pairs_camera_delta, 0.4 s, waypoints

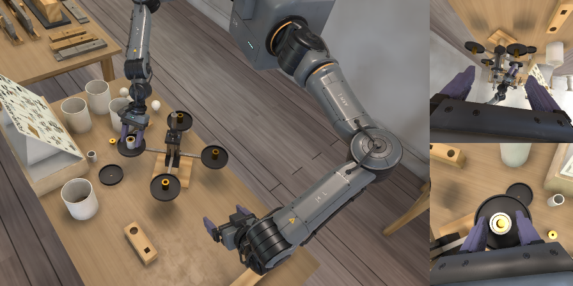R -332 -8 1206, -27 89 36, -93 -34 12, 53. L 25 209 865, -40 -19 89, -90 26 -35, 94. Base. Camera 1145, 12 -62 -77

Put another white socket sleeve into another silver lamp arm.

R: position x=+3 y=-40 z=-6 rotation rx=+4.1 ry=-2.7 rz=-5.4 grip=+3 | L: grip=+1 | base forward=+0 left=+0 turn_left=+0.0
